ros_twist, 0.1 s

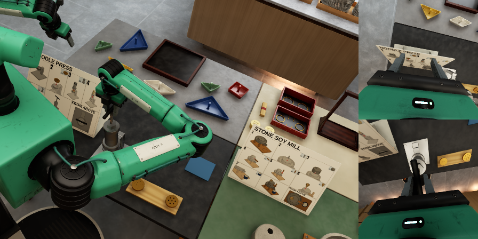R 423 13 357, 1 -1 -100, 29 -96 1, 28. L 486 402 425, 36 15 -92, 34 -94 -1, 72. Base. Camera -114 -615 1337, 56 33 -76, 66 -73 17

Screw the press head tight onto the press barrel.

right_twist: {linear: {x: -0.002, y: 0.001, z: 0.080}, angular: {x: 0.00, y: 0.00, z: 0.00}}
right_gripper: {position: 0.028}
left_twist: {linear: {x: -0.004, y: -0.002, z: 0.002}, angular: {x: 0.00, y: 0.00, z: 0.00}}
left_gripper: {position: 0.072}
cmd_vel: {linear: {x: 0.000, y: 0.000}, angular: {z: 0.00}}
